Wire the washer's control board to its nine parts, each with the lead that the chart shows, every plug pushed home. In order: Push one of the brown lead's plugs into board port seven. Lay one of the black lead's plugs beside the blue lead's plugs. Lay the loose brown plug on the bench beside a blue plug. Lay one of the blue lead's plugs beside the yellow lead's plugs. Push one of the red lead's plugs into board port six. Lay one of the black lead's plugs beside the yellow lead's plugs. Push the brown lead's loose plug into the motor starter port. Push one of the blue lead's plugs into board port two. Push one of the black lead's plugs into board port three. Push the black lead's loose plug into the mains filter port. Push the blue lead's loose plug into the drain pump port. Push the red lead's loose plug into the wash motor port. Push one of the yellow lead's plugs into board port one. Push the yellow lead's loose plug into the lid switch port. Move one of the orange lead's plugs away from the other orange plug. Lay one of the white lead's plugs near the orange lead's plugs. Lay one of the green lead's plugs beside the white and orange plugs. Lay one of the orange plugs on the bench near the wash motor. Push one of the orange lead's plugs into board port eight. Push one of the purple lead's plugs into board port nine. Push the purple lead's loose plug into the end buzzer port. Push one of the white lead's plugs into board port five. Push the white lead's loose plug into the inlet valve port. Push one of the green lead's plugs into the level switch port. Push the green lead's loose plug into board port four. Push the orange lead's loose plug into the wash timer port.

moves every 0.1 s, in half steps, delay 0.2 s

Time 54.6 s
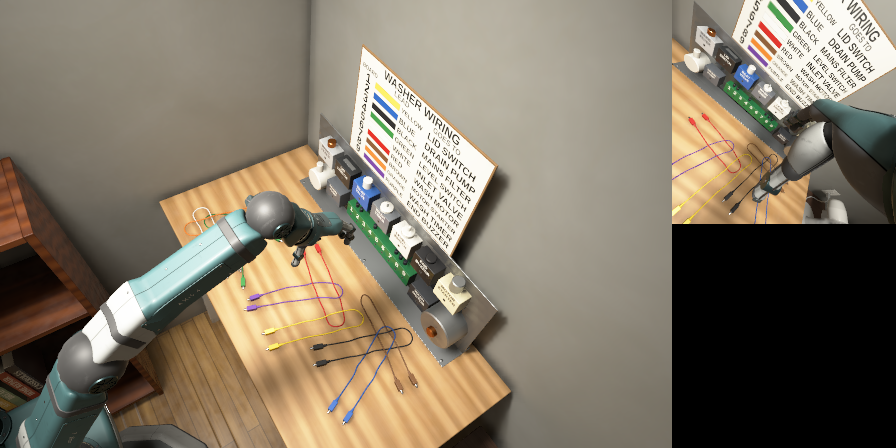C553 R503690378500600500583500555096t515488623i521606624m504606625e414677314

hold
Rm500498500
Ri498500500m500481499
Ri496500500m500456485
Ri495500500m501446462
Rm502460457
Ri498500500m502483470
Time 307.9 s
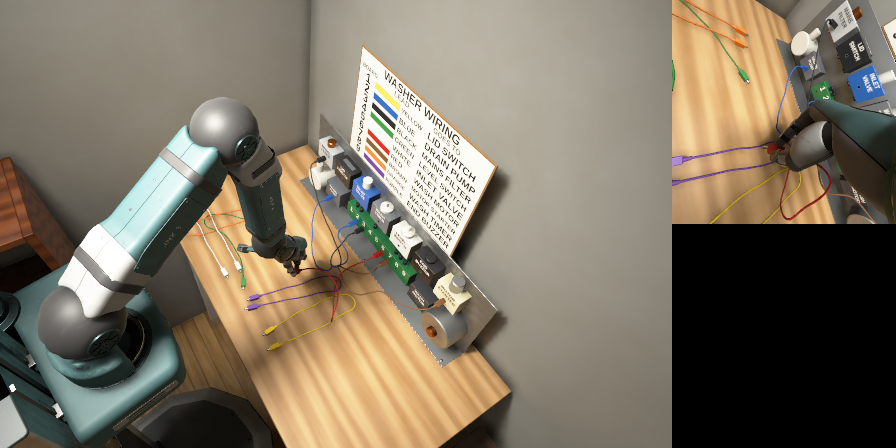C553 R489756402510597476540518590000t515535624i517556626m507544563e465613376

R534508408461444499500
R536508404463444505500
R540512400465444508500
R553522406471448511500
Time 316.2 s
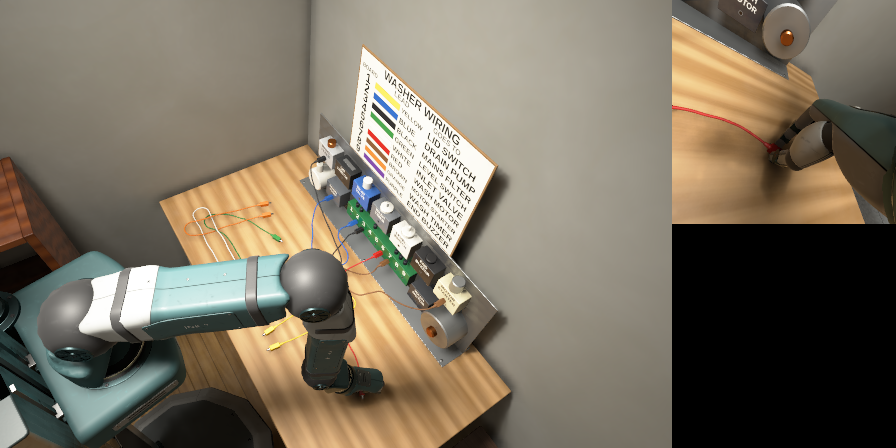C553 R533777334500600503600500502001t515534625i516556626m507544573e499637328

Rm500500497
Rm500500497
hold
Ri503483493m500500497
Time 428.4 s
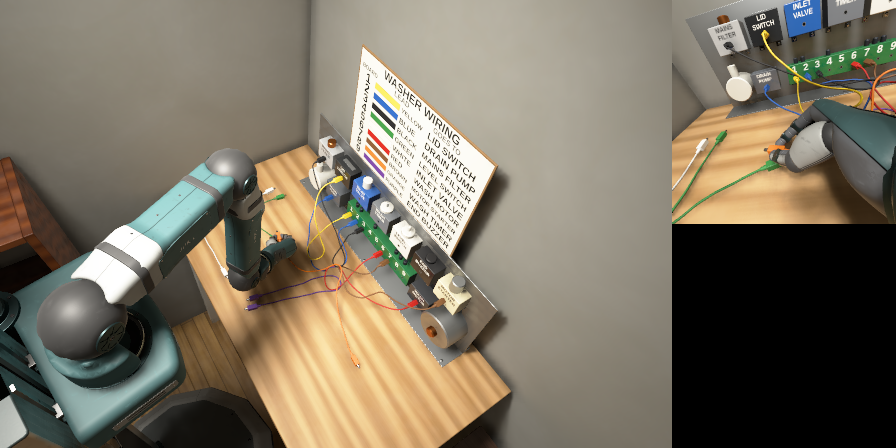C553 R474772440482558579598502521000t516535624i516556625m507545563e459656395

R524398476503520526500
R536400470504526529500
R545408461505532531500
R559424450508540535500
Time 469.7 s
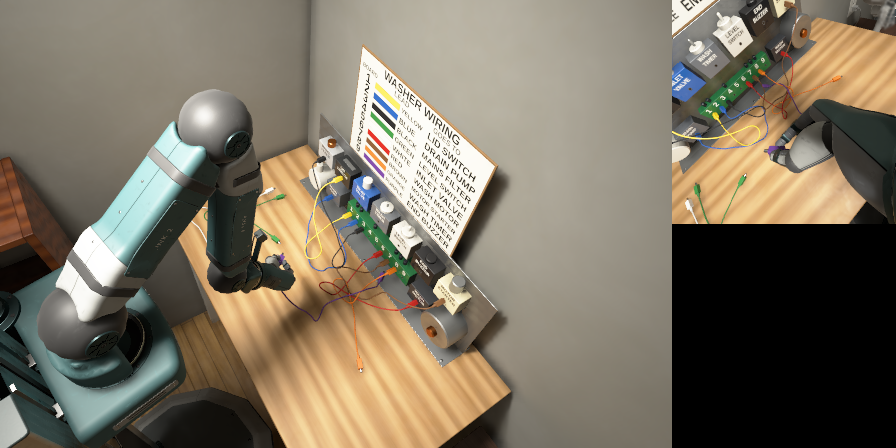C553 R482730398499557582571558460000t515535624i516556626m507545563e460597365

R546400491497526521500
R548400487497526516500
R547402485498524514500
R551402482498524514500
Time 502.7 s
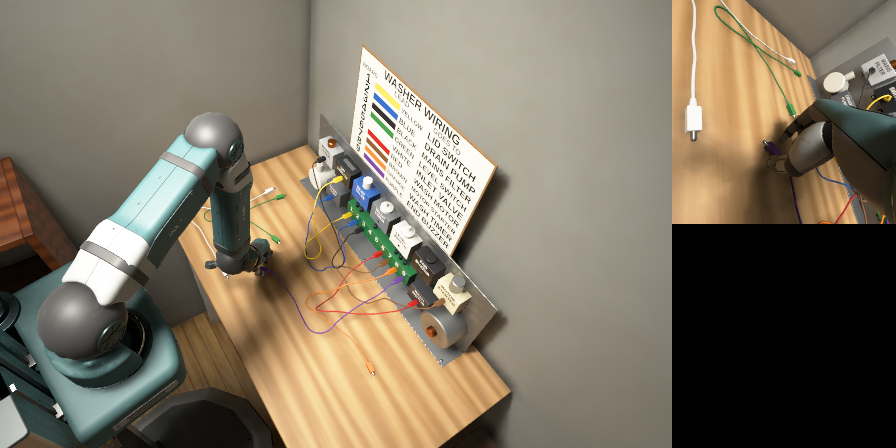C553 R465776418516599496526500597015t515526624i515568625m506544574e455636395

Rt500505500i500496500
hold
Rt500505500i500496500
Rt500505500i500495500
Rt500504500
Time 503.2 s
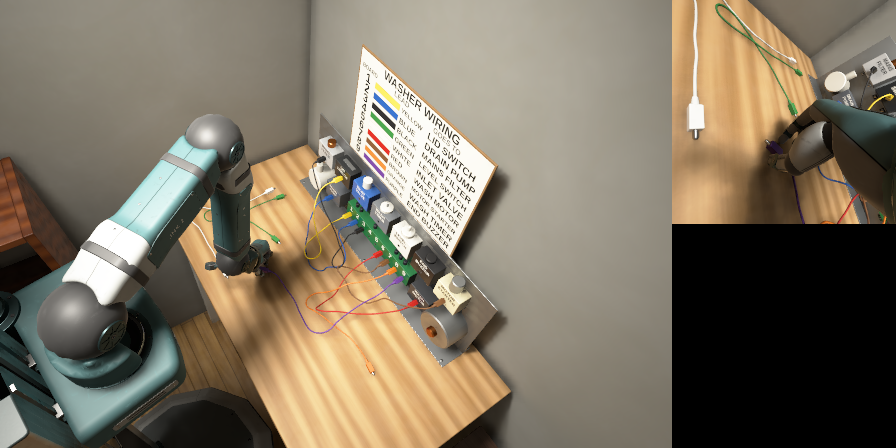C553 R465777418517599496526500597009t515530624i515565625m506544574e455636395

Rt500505500i501495500
Rt500505500i501495500
Rt500503500i501495500
Rt500505498i500495498
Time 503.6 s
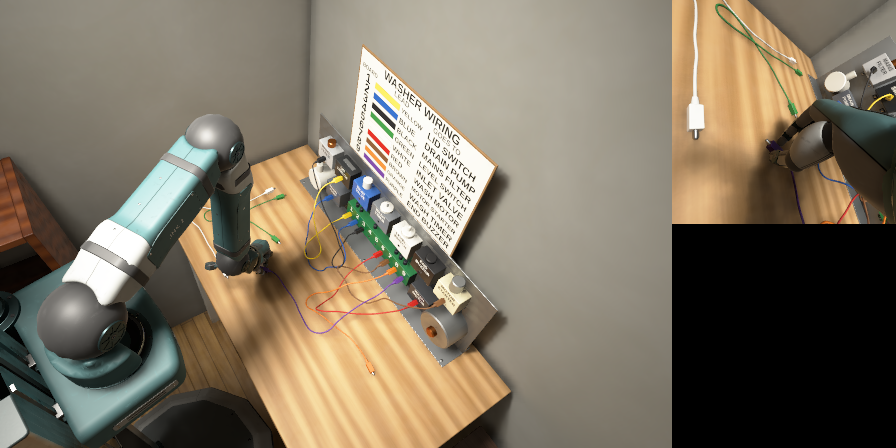C553 R465777418517599496526500597003t515534625i516560625m506544574e455636395

Rt501511496i501490496m500500497
Rt501516494i502485494
Rm500500497
Rm500500497
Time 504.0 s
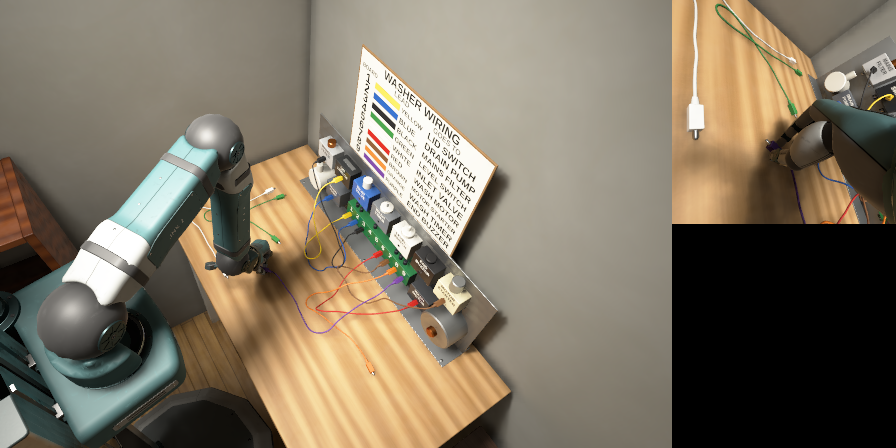C553 R465777418517599496526500597000t515536624i516558625m506544573e455636395

Rt502515495m500500497
Rm500500497
hold
Rm500500497
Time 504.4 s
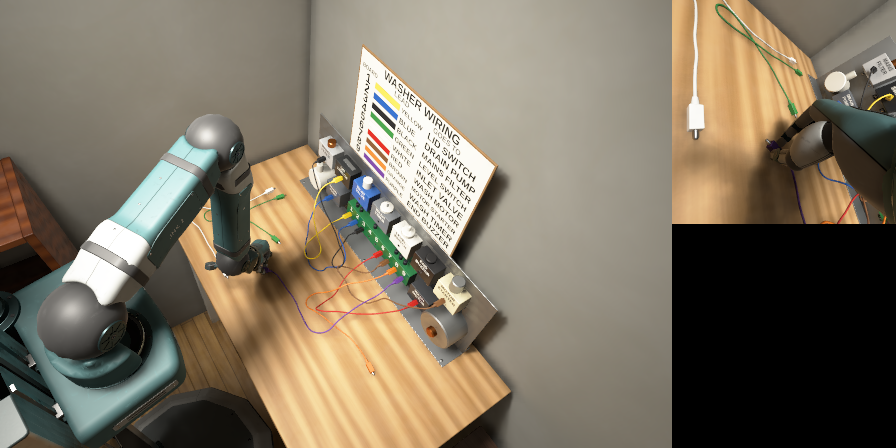C553 R465777418517599496526500597000t515537624i516558625m506544569e455636395

Rt501514495i502487495m500500497
R502500501501506503500t501511496i502489496m500500497
R504500502503512508500t501509497i502491497m500500497
R504500502505522513500t501508498i501492498
R504498502507528519500t501508498i501493498
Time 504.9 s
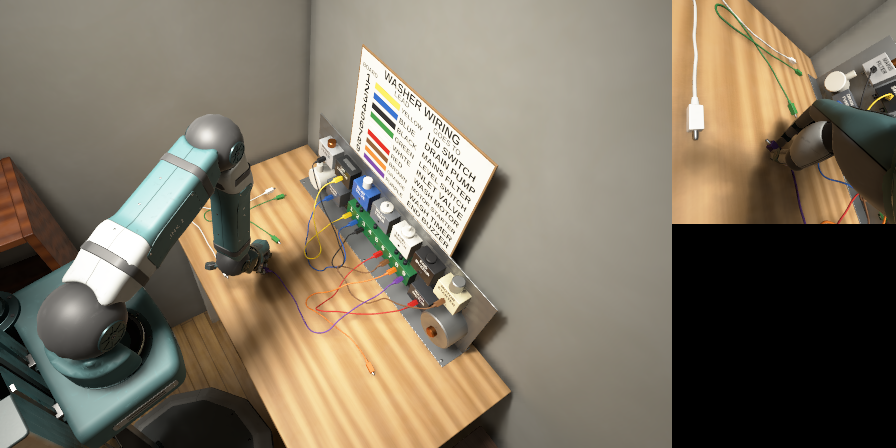C553 R465777418516599496527500596000t515536624i516558625m506545565e455636395

R504500500509530519500t501507498i501493498
R504500500509530518500i501494498
R505500498511530519500t501506498m500500501
R505500498511530519500
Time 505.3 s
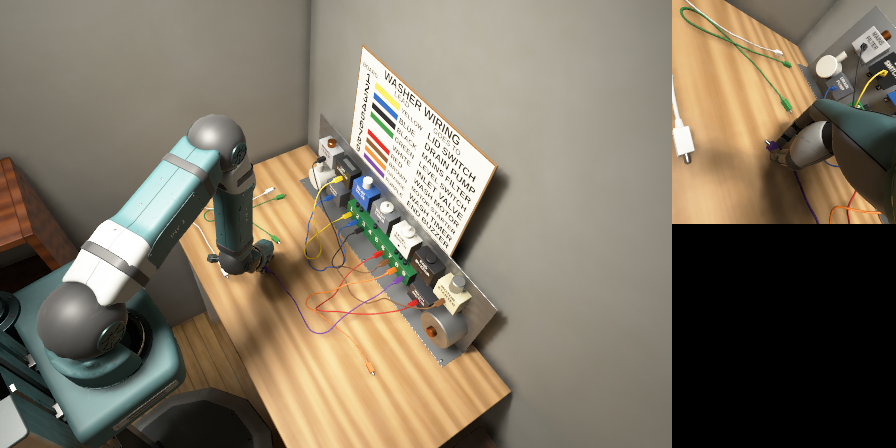C553 R465777418502600499547500588001t515536624i516558626m506545563e456636394

R505502498512530517500
R505502498515530516500m500500501
R505502498515530516500i500495498
R504504497515530516500t501506499m500500501
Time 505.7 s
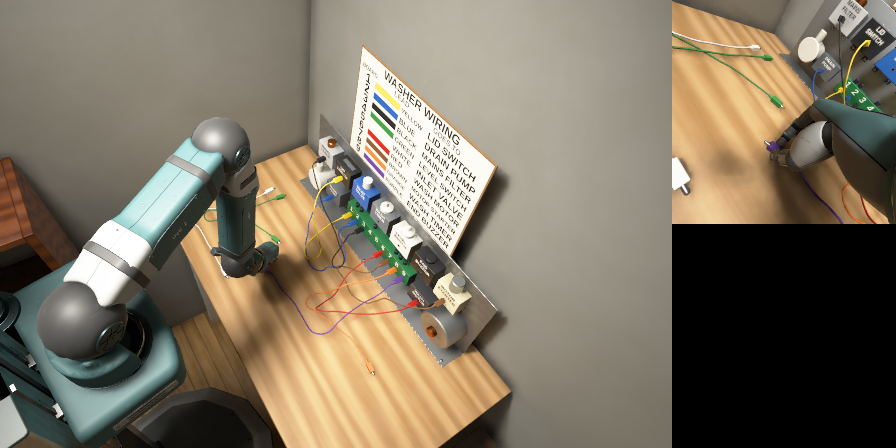C553 R466777418491599507563500578001t515536624i516558625m506545564e458637394

R504504497517530515500m500500501
R504502497520528514500
R504502497520528514500
R503504495520528514500
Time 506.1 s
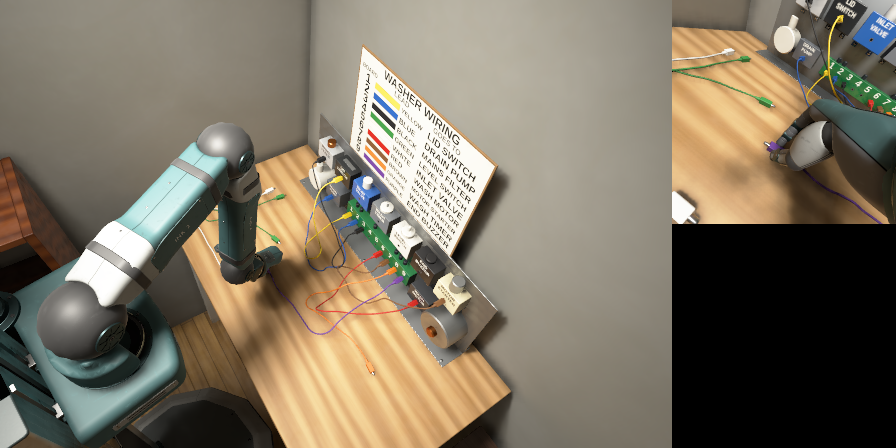C553 R466777418482595524580500560001t515536625i516559625m506545565e460641393

R503504495523526513500
R503504495525524512500
R503504495526524510500
R501504494528522511500
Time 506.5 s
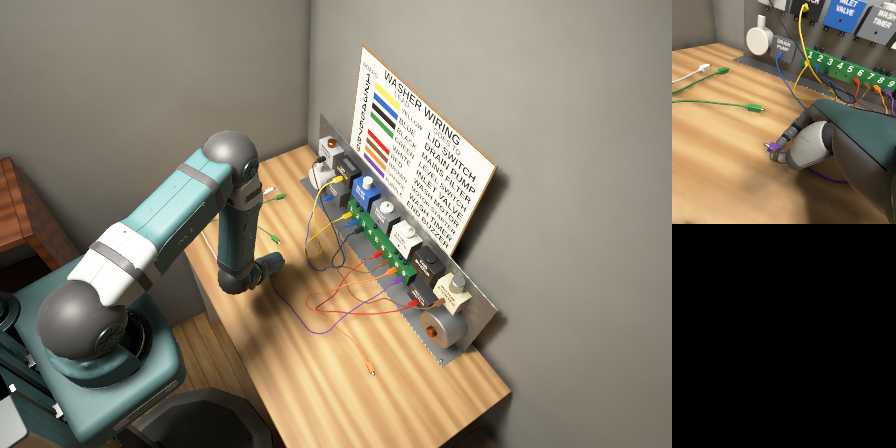C553 R467777418480589540589500546001t515536625i516559625m506545565e461644393

R500504496529522509500
R502506496531520510500
R502508496532518508500
R503506495532516508500
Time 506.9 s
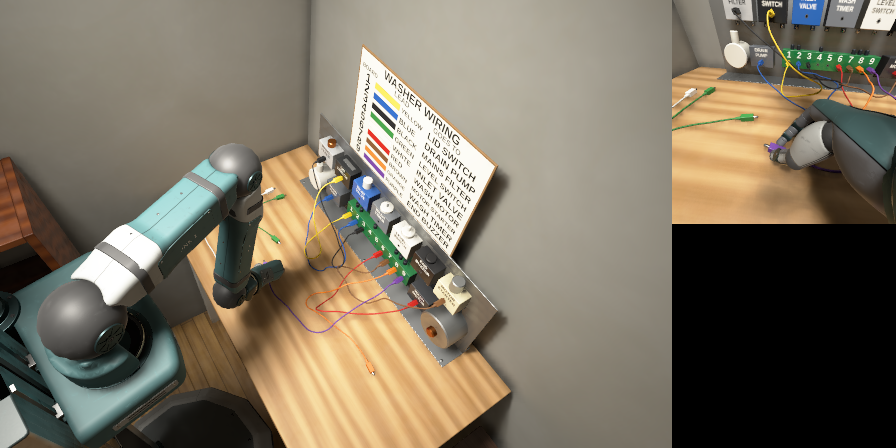C553 R467777418482576562596500528001t515536625i516559625m506545565e462655393

R500506496526512506500
R502508496521508503500
R501510498
R501508498
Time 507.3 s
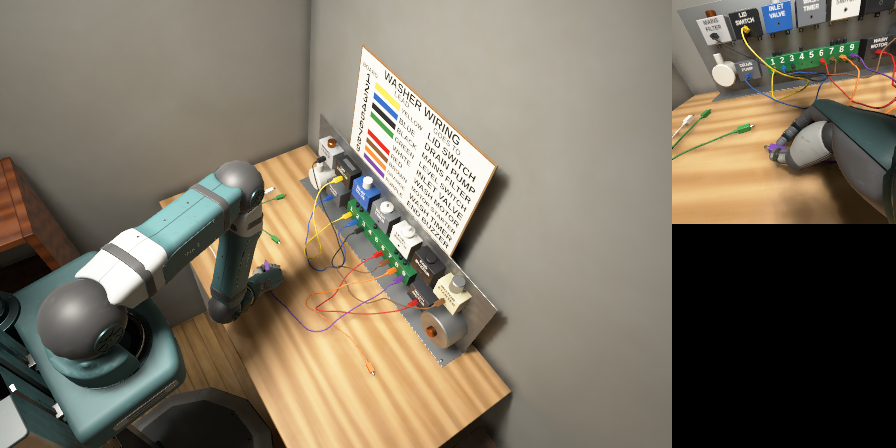C553 R467778418485563577598500519001t516536625i516559625m506545565e462663393

R500504500
R500504500500500500500
hold
hold
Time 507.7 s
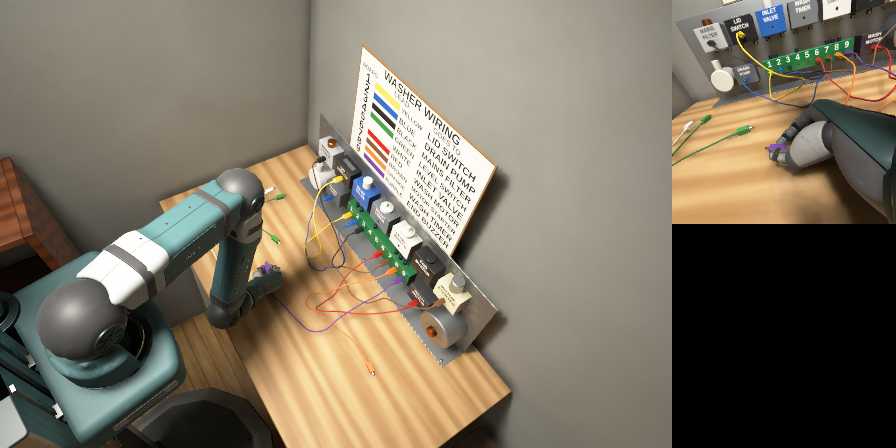C553 R468778418486559580599500517001t516536625i516559625m506545565e462667393

Rt500511496i502489497m500500501
Rt501520492i503481493
Rt502525489i505475489m500500499
R500500500m500500498
R503482499499500502500t502525489m500500498
R505460498500502504500m500500498
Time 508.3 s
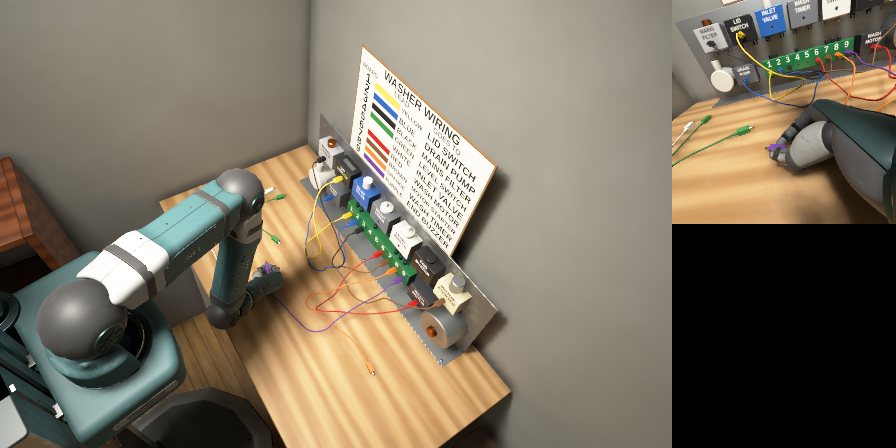C553 R467778418486558580599500517000t516537624i516558625m507545565e462667393

R512434493500508509500
R517416488500512513500
R523404484503516517500
R527402484502518519500
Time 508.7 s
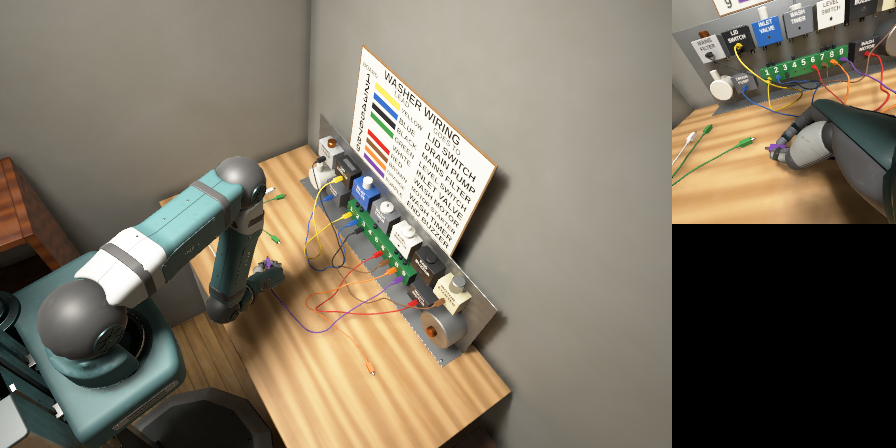C553 R470766416487558581599506512000t516537624i516558625m507545563e464653392

R531402481503522521500
R538404476504524524500
R548414467503530526500
R561426460505536527500
